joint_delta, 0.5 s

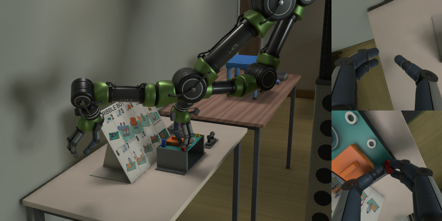R joints -56 23 74 -34 -93 -97, 414 193 878, -9 5 -99, -86 49 11, 9, tips 0 -13 144, 12 13 145, -12 14 145. L joints 36 41 55 28 -110 32, 639 552 952, 37 11 -92, -33 -91 -24, 30, tips 0 24 145, 12 -23 147, -12 -23 146. Torso joints 694. Base. Camera -259 1708 1579, 42 -85 -32, -90 -43 -2

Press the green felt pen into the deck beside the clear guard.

R502498542498471471522t500486502i500510501m500510501 L500499502500499501499t500500500i500500500m500501500 B500500500
